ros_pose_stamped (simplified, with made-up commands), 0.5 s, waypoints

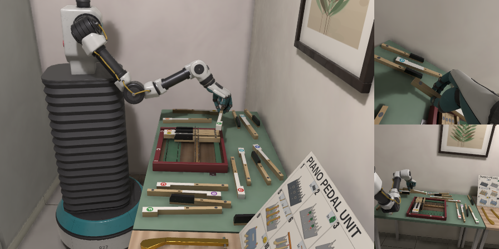R 600 -346 108, 5 0 -100, 92 -38 4, 7, tips 15 36 124, 23 58 125, 7 58 125, -10 42 56, -22 42 51. Base. Camera 176 -1667 665, 18 89 -42, 98 -19 2
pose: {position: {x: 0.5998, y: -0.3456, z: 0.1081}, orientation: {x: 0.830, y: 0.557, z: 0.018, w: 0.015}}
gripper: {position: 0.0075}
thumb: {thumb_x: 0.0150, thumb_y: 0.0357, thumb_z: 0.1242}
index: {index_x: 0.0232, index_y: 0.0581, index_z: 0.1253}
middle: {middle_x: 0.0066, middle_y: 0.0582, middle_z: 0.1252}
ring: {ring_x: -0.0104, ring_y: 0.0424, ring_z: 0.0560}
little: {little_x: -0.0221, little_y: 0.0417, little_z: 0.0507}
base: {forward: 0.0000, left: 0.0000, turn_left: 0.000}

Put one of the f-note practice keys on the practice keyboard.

pose: {position: {x: 0.5306, y: -0.4166, z: 0.1075}, orientation: {x: 0.985, y: 0.169, z: 0.015, w: 0.018}}
gripper: {position: 0.0000}
thumb: {thumb_x: 0.0162, thumb_y: 0.0496, thumb_z: 0.1192}
index: {index_x: 0.0219, index_y: 0.0506, index_z: 0.1226}
middle: {middle_x: 0.0056, middle_y: 0.0518, middle_z: 0.1220}
ring: {ring_x: -0.0101, ring_y: 0.0423, ring_z: 0.0562}
little: {little_x: -0.0218, little_y: 0.0417, little_z: 0.0505}
base: {forward: 0.0001, left: -0.0002, turn_left: 0.000}
